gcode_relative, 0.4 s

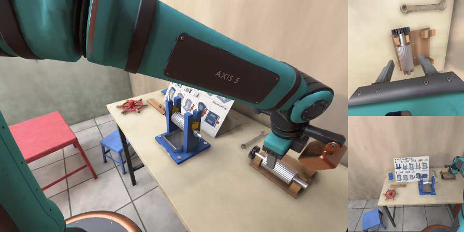R 575 -405 94, 31 -11 -94, 91 -27 33, 66. Camera 134 -351 448, 68 50 -54, 58 -81 -1

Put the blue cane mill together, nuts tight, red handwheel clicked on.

G91 G1 X-0.3 Y-3.1 Z-2.7 A0.1 B0.2 C-1.2 S66.1
